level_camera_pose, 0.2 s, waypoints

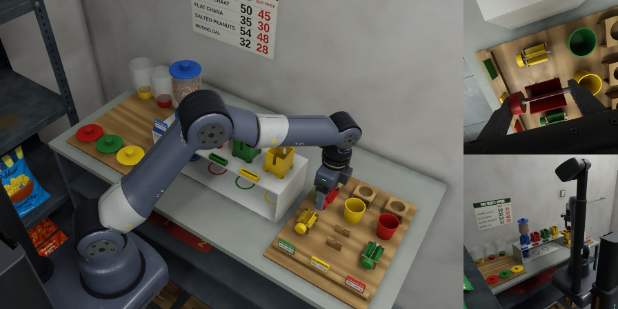R 259 883 772, 0 100 0, 57 0 82, 81. Base. Camera 1053, 0 69 72, 100 -1 0
R565721443500600500557500582081 B500500500

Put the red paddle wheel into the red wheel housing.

R550706456500600500557500582076
